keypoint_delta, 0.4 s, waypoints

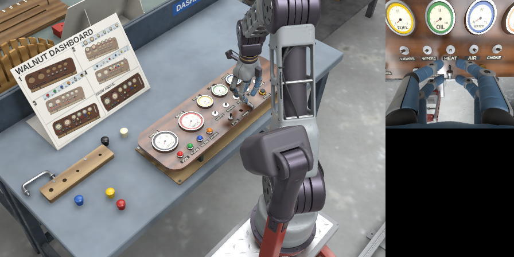R 173 1071 1125, 1 100 -1, 68 0 73, 22, tips 18 -19 147, 18 19 147, -18 19 146, -18 -19 147. Base. Camera 1184, 0 74 67, 100 0 0

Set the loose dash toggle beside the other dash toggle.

R502530499494501497502501502t500500500i500500500m500500501r500500500 B500500500
